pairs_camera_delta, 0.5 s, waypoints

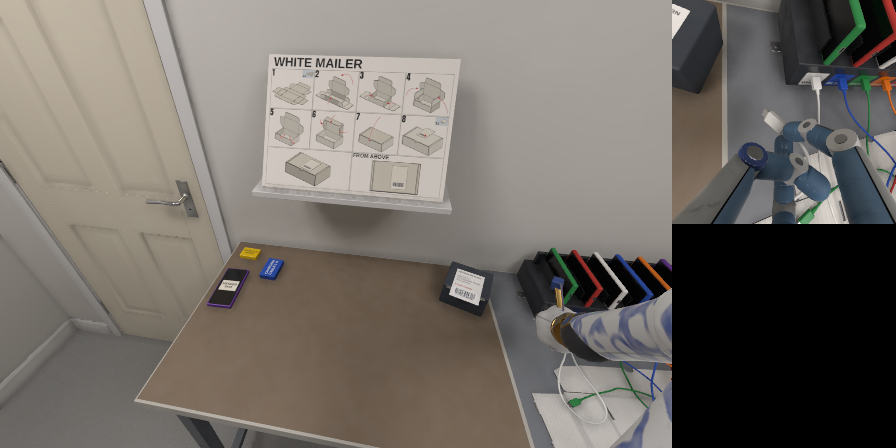R 495 236 703, 37 23 90, 78 44 -44, 13, tips 0 28 102, 7 3 144, -6 4 144. Base. Camera 720, 0 -80 -60

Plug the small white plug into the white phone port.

position x=+116 y=-10 z=-7 rotation rx=+13.6 ry=+31.5 rz=-8.7 grip=-13 thumb thumb_x=+0 thumb_y=+0 thumb_z=-1 index index_x=-5 index_y=+0 index_z=-2 middle middle_x=+4 middle_y=-1 middle_z=-2
